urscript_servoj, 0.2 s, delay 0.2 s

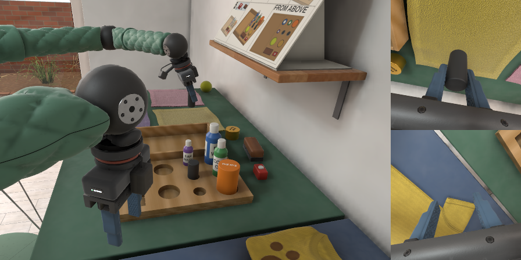R joints 97 88 -89 120 -86 97 -118, 573 -554 131, 0 0 -100, 50 86 0, 54. L joints 90 36 -86 102 72 -86 66, 848 85 109, 35 0 -94, 0 100 0, 29. Torso joints 526. Base. Camera 587 -893 460, 24 86 -44, 97 -25 4
servoj([1.6898, 1.5378, -1.5494, 2.0928, -1.5065, 1.6847, -2.0550]) # right
rq_move(130) # right
servoj([1.5626, 0.6216, -1.4952, 1.7735, 1.2482, -1.4929, 1.1517]) # left
rq_move(188) # left
set_torso([0.526])
set_base([0.000, 0.000, 0.0000])

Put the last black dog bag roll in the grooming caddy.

servoj([1.6910, 1.5370, -1.5486, 2.0931, -1.5062, 1.6860, -2.0540]) # right
servoj([1.5591, 0.5421, -1.4825, 1.8546, 1.2389, -1.5574, 1.2986]) # left
rq_move(202) # left
set_base([0.000, 0.000, -0.0001])
